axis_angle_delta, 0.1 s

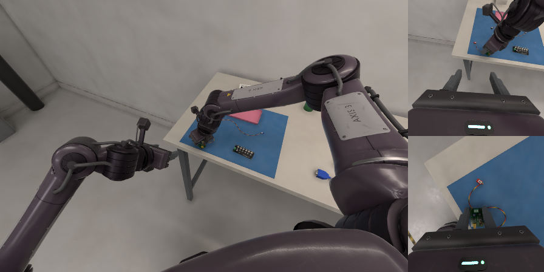R 596 -171 16, 32 11 -94, 34 -94 0, 29. L 486 -16 159, 52 -46 -72, -65 -76 0, 66. Camera 129 -27 632, 61 -22 -77, -34 -94 0

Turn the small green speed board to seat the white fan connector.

right position: 0.5 0.1 -0.1; rotation: 0.02 0.05 1.00 9.5; gripper: 2.5
left position: 0.0 0.0 0.1
